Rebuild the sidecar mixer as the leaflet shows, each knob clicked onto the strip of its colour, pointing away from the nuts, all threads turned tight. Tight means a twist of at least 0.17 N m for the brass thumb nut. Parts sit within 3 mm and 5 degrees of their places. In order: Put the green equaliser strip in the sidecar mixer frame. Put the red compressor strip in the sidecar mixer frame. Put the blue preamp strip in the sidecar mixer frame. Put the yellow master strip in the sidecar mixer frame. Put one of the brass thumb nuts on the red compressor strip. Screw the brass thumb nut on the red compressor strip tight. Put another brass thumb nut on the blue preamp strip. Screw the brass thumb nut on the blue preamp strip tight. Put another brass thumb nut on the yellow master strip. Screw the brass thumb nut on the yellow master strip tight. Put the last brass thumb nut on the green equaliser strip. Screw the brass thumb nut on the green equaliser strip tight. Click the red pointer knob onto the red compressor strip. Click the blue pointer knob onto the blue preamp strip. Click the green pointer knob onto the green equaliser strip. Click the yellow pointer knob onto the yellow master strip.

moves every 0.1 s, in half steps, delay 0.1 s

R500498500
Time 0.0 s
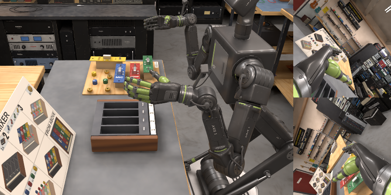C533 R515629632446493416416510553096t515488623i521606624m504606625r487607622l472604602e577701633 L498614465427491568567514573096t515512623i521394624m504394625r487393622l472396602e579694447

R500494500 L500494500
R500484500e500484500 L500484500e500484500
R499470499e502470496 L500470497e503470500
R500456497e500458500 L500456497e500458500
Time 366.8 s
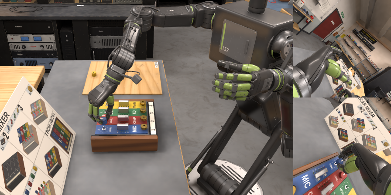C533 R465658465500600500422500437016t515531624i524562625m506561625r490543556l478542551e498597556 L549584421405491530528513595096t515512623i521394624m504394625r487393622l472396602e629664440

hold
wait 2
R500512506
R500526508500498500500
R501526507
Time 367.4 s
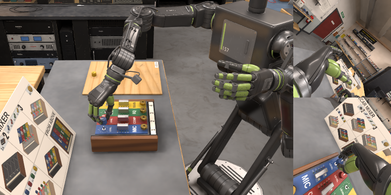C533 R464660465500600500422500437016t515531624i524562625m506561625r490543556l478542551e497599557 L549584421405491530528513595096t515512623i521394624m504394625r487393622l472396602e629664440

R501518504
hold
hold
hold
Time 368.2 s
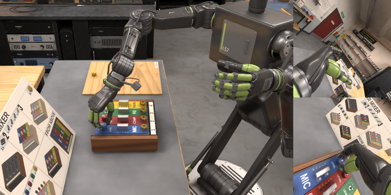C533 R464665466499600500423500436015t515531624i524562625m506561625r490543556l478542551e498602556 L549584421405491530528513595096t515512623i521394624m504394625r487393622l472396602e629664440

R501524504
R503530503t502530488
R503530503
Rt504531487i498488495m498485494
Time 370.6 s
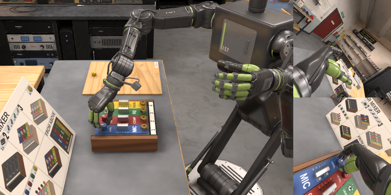C533 R464665466499600500423500436021t515528625i524564625m506564626r490543556l478542551e497601557 L549584421405491530528513595096t515512623i521394624m504394625r487393622l472396602e630664440

Rt500494500i500506500m500508500r500499504l500499503
R501498501m500504500r500498507l501498506
Rr500499504l501500503
Rr500501503l500500503
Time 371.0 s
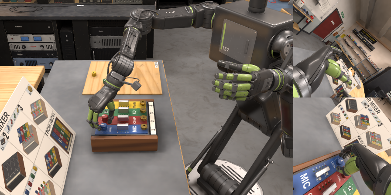C533 R464665466500600501423500436035t515522625i524571625m506572626r490541562l478540556e498601556 L549584421405491530528513595096t515512623i521394624m504394625r487393622l472396602e630664440

Rr500500502l500500502
Rr500500502
R501496504
R501494504r500499501l500500501
R501488504r500499501
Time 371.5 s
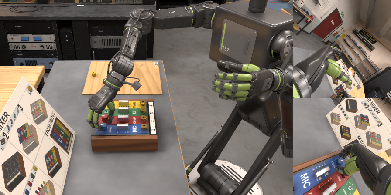C533 R464664466500600501423500436035t515522625i524571625m506572626r490541564l478540558e497601557 L549584421405491530528513595096t515512623i521394624m504394625r487393622l472396602e630664440

R501468513499498501500r500499501
R497452530496492504500i500501500m500501500l501499501
R494458568493482507500r500500501
R492472602491474511500
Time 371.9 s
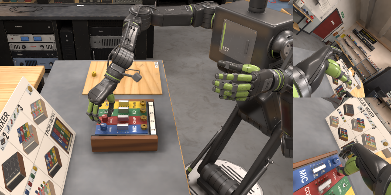C533 R463657473496600498428496431035t515522625i524572625m506572626r490540566l479539560e495597567 L549584421405490530528513595096t515512623i521394624m504394625r487393622l472396602e630664440

R491484618492468512500e493492636
R491490618494466511500e506494632
R490494617498468507500
R490496614504468504500
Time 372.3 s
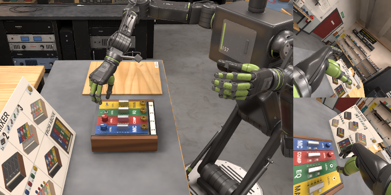C533 R461654495489599492445487417036t515522625i524572625m506573626r490540566l479539560e495596590 L549584422405491530528514595096t515512623i521394624m504394625r487393622l472396602e630664440

R490498614507468505500
R490498614506468503500
R488498616507468502500
R488500616507466502500
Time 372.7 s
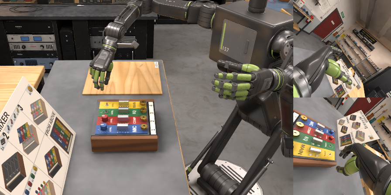C533 R458654523487599494469490405036t515522625i524572625m506573626r490540566l479539560e503598617 L549584421405491530528513595096t515512623i521394624m504394625r487393622l472396602e629664440

R489500613507466502500
R489502613507468502500
R489504613508468500500e529504538
R487508614509468495500e521502524
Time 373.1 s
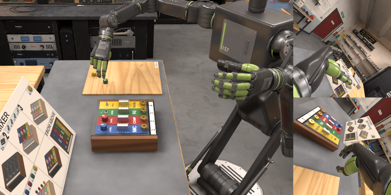C533 R455655545487599495491494401036t515522625i524572625m506573626r490540566l479539560e509601627 L549584422405491530528514595096t515512623i521394624m504394625r487393622l472396602e629664440

R486512613509468489500e509504510
R487520608509468486500e499506499
R487538596506472486500e488508487
R489556577504476486500
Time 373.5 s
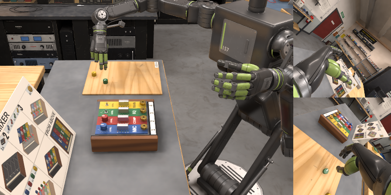C533 R452659569495600499514499401036t515522625i524572625m506573626r490540566l479539560e512601631 L549584422405491530528514595096t515512623i521394624m504394625r487393622l472396602e629664440

R495564545
R501560513
R503536500
hold
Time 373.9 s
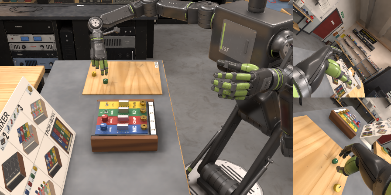C533 R451672578501600499522499402036t515522625i524572625m506573626r490540566l479539560e510605627 L549584422405491530528513595096t515512623i521394624m504394625r487393622l472396602e629664440

hold
hold
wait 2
R503496497
R504496496
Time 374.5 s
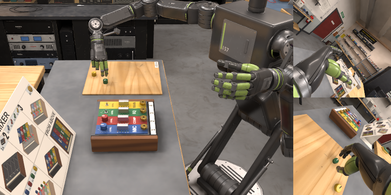C533 R451673578500600500522500402036t515522625i524572625m506573626r490540566l479539560e509605627 L549584422405491530528514595096t515512623i521394624m504394625r487393622l472396602e629664440

hold
hold
R507516493
R512536486t500506500i500495500m500494500
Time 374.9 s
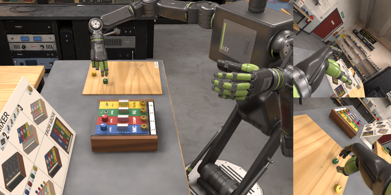C533 R451673577500600500522500402036t515522625i524572625m506573626r490540566l479539560e509606627 L549584422405491530528514595096t515512623i521394624m504394625r487393622l472396602e629664440

R511542488
R506536495t500506500i500495500m500494500
R503520497t500505500i500495500m500494500
Rt500505500i500495500m500494500
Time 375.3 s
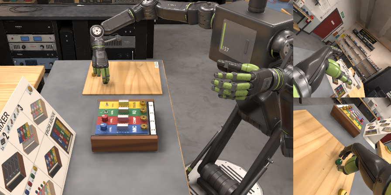C533 R453682575500600500522500402023t515528625i524567625m506566626r490540566l479539560e508609625 L549584422405491530528513595096t515512623i521394624m504394625r487393622l472396602e629664440

R503498500t500505500i500495500m500494500
Rt500500499i499495500m500499499
Rt500504498i499498499m500497498
Rt501511497i499497499m500495498r500500498l500501498
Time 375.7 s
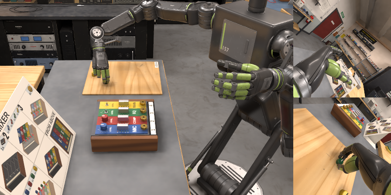C533 R453682575500600500522500402018t515529625i524563626m506563626r490540566l479539560e509609625 L549584422405491530528514595096t515512623i521394624m504394625r487393622l472396602e629664440

Rt501516496i499496498m500494498r500500497l501500497
Rt501512497m500495498l501500497
R503492500r500500497l501500497
R503464500m500494498r500500497
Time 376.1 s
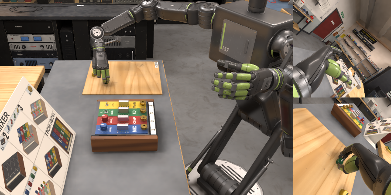C533 R453682575500600500522500402016t515531624i524563625m506562626r490540564l479539557e509609625 L549584422405491530528514595096t515512623i521394624m504394625r487393622l472396602e629664440

R503432497r500500497l500500498
R505404493500500503500r500500497l500500498e508468517
R506394486500506506500e516466523
R514416453496522520500r500501497l500501498
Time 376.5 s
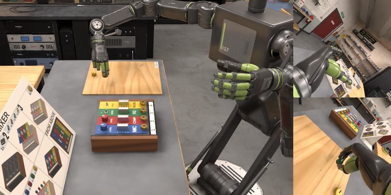C533 R453669575499600500522500402016t515531624i524563625m506562626r490540560l479539555e510604628 L549584422405491530528513595096t515512623i521394624m504394625r487393622l472396602e629664440

R520446417493536531500
R521466398487544530500t501512497l500501498
R520478391482546525500t501514496i499493498m500492497r499501499
R520486393480544513500l500501499
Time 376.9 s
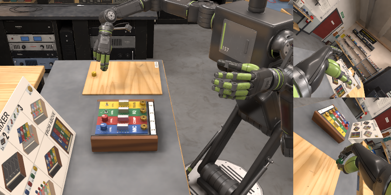C533 R455655557478598497494495400016t515531624i524563625m506562626r490541557l479541552e517601636 L549584422405491530528514595096t515512623i521394624m504394625r487393622l472396602e629664440

R518492400480540502500r500501499l500501499
R516496405482538495500r500501499
R515498406483538493500
R515498406485538495500e460518444 Le500500500
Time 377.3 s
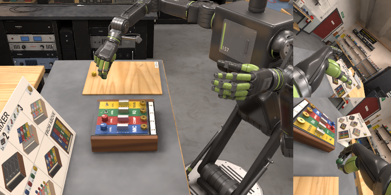C533 R458654537475596491468483407016t515531624i524562625m506562626r490542556l478542551e512601631 L549584422405491530528513595096t515512623i521394624m504394625r487393622l472396602e629664440

R515498400485542492500e455532430
R514500390484548488500e449528408
R512500384493550480500
R509502384504550469500
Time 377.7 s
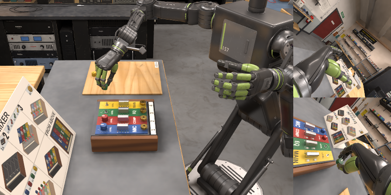C533 R461654515478597487440476424016t515531624i524562625m506562626r490542556l478542551e502606615 L549584422405491530528513595096t515512623i521394624m504394625r487393622l472396602e629664440

R508508398512542468500
R508510423515532475500
R508506458511520485500
R505500488
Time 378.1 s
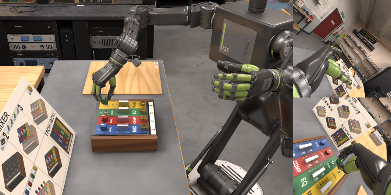C533 R463657493498600498416497446016t515531624i524562625m506562626r490542556l478542551e494607585 L549585421405491530528513595096t515512623i521394624m504394625r487393622l472396602e629664440

hold
hold
hold
hold
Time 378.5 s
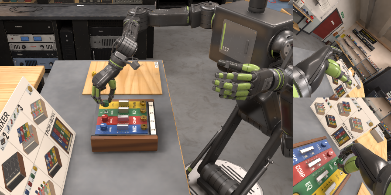C533 R464657491500600500414500449016t515531624i524562625m506562626r490542556l478542551e494607582 L549584422405491530528514595096t515512623i521394624m504394625r487393622l472396602e630664440

hold
hold
hold
R501498504
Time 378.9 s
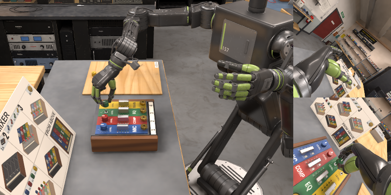C533 R464657491500600500414500449016t515531624i524562625m506562626r490542556l478542551e494607582 L549584421405491530528513595096t515512623i521394624m504394625r487393622l472396602e630664440

hold
hold
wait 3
R504516504500502500500
R504532507
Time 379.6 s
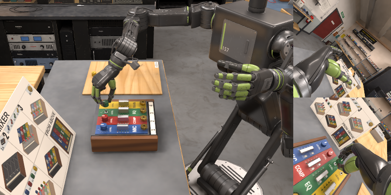C533 R463657491500600500414500449016t515531624i524562625m506562626r490542556l478542551e494607582 L549584421405491530528513595096t515512623i521394624m504394625r487393622l472396602e630664440

R503530506
R501518501
R501510501
Re499492496
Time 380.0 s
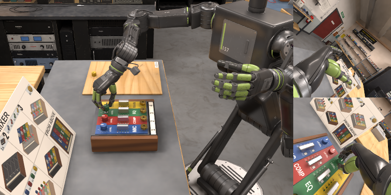C533 R464663492500600500414500450016t515531624i524562625m506562626r490542556l478542551e494610582 L549584421405491530528513595096t515512623i521394624m504394625r487393622l472396602e630664440

hold
hold
R501504501t501517495i499492498m499490496r500501500
R501512501t502526490i498487496m499486494
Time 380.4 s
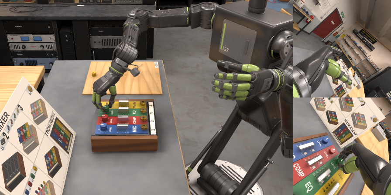C533 R464664492500600500414500450016t515531624i524563625m506562626r490542556l478542551e494609582 L549584421405491530528513595096t515512623i521394624m504394625r487393622l472396602e629664440

R501516501t503530488i498486495m499484493
R501518501t503530487i497485494m499484492
R501524501i497486495
R501528504
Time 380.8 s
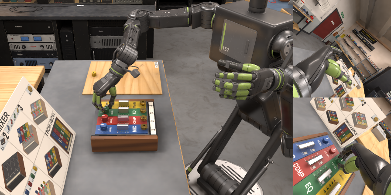C533 R464665492499600499414499450014t515532624i524561625m505561625r490543556l478542551e494610582 L550584422405491530528514595096t515512623i521394624m504394625r487393622l472396602e629664440

R501528504m501485493
hold
R501526504503500497500
hold
